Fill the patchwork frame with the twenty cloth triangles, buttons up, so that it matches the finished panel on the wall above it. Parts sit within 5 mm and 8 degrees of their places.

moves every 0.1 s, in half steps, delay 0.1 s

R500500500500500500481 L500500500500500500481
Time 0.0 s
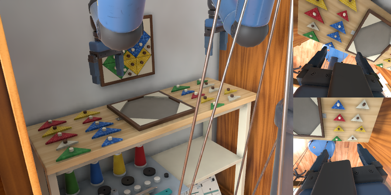C521 R564568537500600500570500572094e570535461 L463574488500600500570500572094e483521411

R488502496 L493500487
R472506489502500501461 L484500471500500500461
R451514481503500504500 L470504445
R434520471504500505460 L458506423500500500465
R418522467504500505460 L447508408
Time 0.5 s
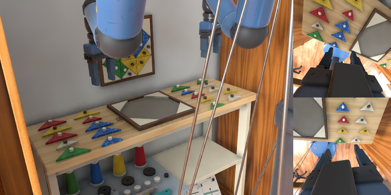C521 R557571534498600501570500572069e569535459 L458575479500600500570500572050e483524405

R408524464504500505500 L445508400
R410526465504500505500 L447508401
R416526466506500506500 L448508406
R430520474503500506500 L458506423
R450514480502500505500 L470506443
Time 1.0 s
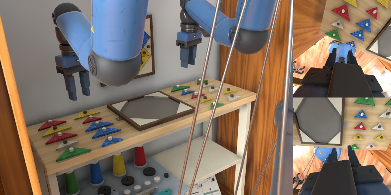C521 R535577526495600506570499572036e566537450 L445577456500600501570499572036e482533386

R470510488 L481504467
R488504496 L493500487
R497500501
hold
hold
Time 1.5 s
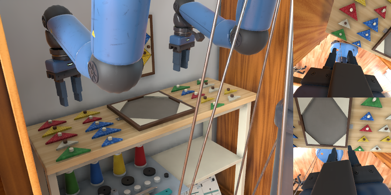C521 R527579523493600507570500572036e566537449 L440577447500600500570500572036e483534381

B502496496
B508486484
L501500503 B516472470
B523460458
B526453451
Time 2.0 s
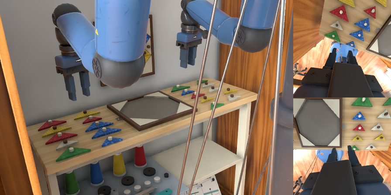C521 R538578531494599508574499567036e571537454 L446577461500600501574499567036e484534391

B527451449
B525455452
B520463460
B513476472
B505490488
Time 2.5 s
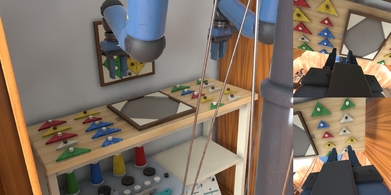C521 R574580560494600507585501553036e591537477 L471578507500600499585501553036e495534430

hold
hold
hold
hold
hold
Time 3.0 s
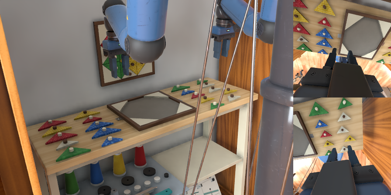C521 R574578558495600508585500553036e594537478 L471577506500600500585500553036e497534433

hold
hold
hold
hold
hold
